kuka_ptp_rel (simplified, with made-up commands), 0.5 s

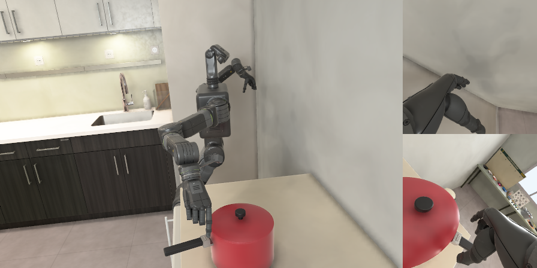R joints 95 131 -83 62 79 -60 0, -61 -871 160, -5 -3 -100, 35 -94 1, 56, tips 14 -2 124, 15 96 126, 7 43 74, -10 40 66, -22 39 59. L joints 117 112 -79 123 -107 100 -137, 244 548 272, 1 0 -100, -76 -65 0, 96, tips 15 12 123, 21 -106 124, 4 -106 125, -13 -107 122, -28 -104 102. Torso joints 365. Base. Camera 11 -1647 721, -6 94 -33, 100 4 -9

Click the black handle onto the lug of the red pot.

R: PTP_REL {A1 -7.33, A2 -2.01, A3 11.42, A4 -6.02, A5 2.43, A6 -6.45, A7 -4.50}
R: GRIP(58.0)
